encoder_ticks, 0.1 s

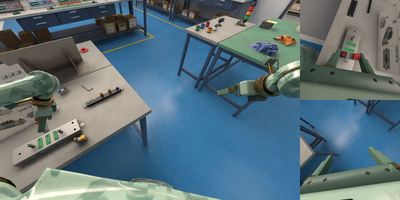R joints 63 67 -57 120 83 -83 -116, 511 -297 241, 54 12 -83, 20 -98 -1, 110. L joints 40 79 -52 109 126 -146 46, 284 519 151, -45 39 -80, 65 76 0, 55. Torso joints 352. Base. Camera 135 11 602, 61 9 -78, 15 -99 0
2759,2809,1396,3414,2997,1101,723,110,2500,2949,1458,3286,3480,384,2567,55,352,0,0,2048

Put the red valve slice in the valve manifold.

2761,2810,1397,3415,2999,1099,724,110,2455,2916,1439,3263,3339,469,2464,45,351,0,0,2048
